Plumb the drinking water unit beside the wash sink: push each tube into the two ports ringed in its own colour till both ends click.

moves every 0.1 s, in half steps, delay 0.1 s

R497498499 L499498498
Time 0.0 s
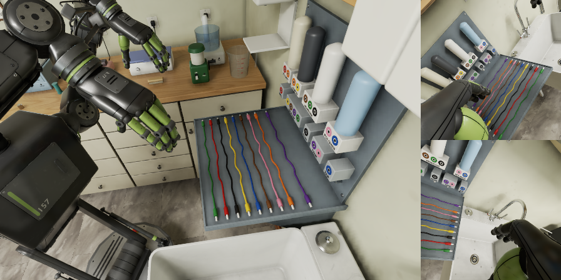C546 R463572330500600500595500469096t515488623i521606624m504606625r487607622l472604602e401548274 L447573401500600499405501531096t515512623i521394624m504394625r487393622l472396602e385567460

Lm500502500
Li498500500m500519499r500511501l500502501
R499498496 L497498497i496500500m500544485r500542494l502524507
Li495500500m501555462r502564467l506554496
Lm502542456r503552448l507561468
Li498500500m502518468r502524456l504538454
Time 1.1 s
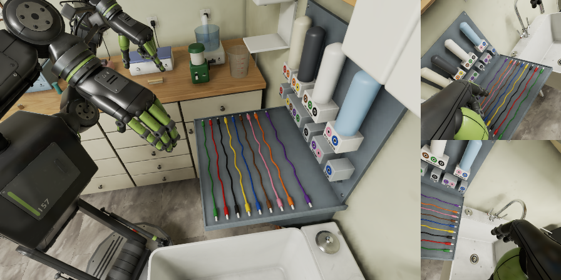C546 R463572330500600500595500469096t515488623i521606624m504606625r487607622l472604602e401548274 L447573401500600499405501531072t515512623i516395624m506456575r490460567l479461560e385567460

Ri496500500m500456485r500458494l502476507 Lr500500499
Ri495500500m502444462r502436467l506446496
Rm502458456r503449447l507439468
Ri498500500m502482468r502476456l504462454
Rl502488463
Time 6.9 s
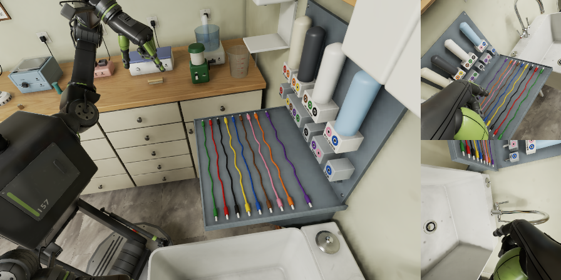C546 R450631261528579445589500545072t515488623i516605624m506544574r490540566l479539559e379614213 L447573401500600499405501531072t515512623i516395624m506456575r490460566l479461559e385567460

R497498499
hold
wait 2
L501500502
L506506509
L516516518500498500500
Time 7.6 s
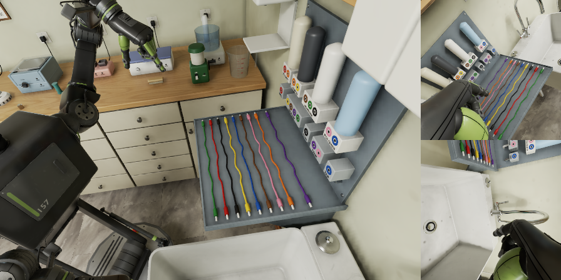C546 R450631261528579445589500545072t515488623i516605624m506544574r490540566l479539559e379614213 L448575402500600499405501531072t515512623i516395624m506456575r490460566l479461559e386568461

L524530527
L532542532
L539554534e523552521
L545568532502500499500
L550578523506504500500
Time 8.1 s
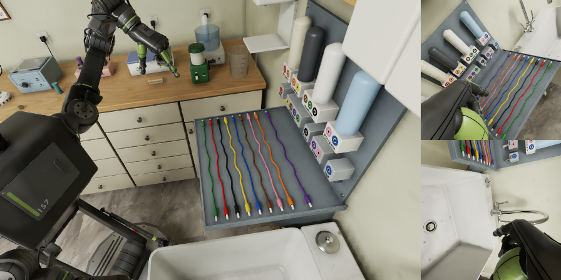C546 R450630261528579445589500545072t515488623i516605624m506544574r490540566l479539559e379614213 L457588411500600499405500530072t515512623i516395624m506456575r490460566l479461559e392582466

L553586509508508499500e556574510
L555592493510512498500e564580505
L556594474514518497500e573576495
L552590452515524494500e581572483
Re502502499 L546582432518528491500e586570473
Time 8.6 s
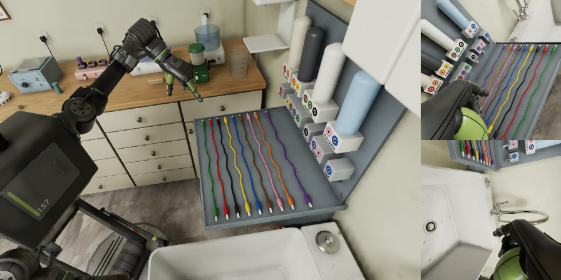C546 R450631261528579445589500545072t515488623i516605624m506544574r490540566l479539559e379614213 L472613407502600509410498543072t515512623i516395624m506456575r490460566l479461559e410602466

L540572416521530487500e590560462
L532556401521534483500e589546452
L523548394522536480500e583536448
L512534394521538477500e576528442
L504522395520536475500e571520440
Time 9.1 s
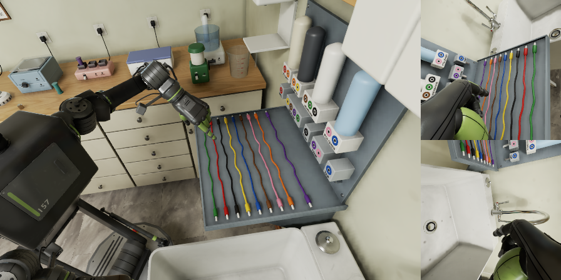C546 R450631261528579445589500545072t515488623i516605624m506544574r490540566l479539559e379614213 L482629382523594525428499569072t515512623i516395624m506456575r490460566l479461559e434615452

L497514400518534476500e565508436
L491506411516532476500e553498443
L487502423513528478500e541494452
L486498437510522481500e534496456
L488496453507518484500e524496467
